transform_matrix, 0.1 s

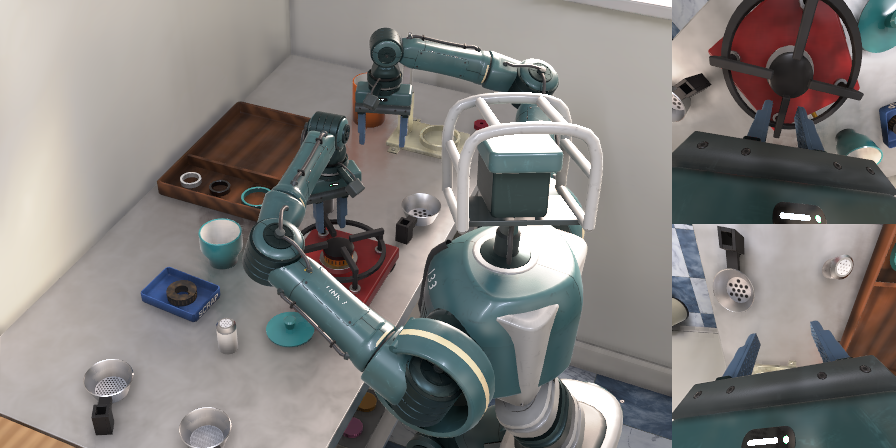R 431 -360 152, -1 2 -100, 92 39 0, 71. L 408 -108 112, -1 0 -100, 64 77 -1, 32. Base. Camera -286 1073 1202, 39 -68 -62, -87 -50 0
right matrix: -0.388 0.922 -0.006 0.431 0.921 0.388 0.019 -0.360 0.020 0.002 -1.000 0.152; gripper: 0.071
left matrix: -0.772 0.636 -0.014 0.408 0.636 0.772 -0.003 -0.108 0.009 -0.012 -1.000 0.112; gripper: 0.032
base: 0.000 0.000 0.000

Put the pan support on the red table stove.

right matrix: -0.388 0.922 -0.006 0.430 0.921 0.388 0.019 -0.360 0.020 0.002 -1.000 0.152
left matrix: -0.771 0.636 -0.014 0.408 0.637 0.771 -0.003 -0.103 0.009 -0.012 -1.000 0.154; gripper: 0.060
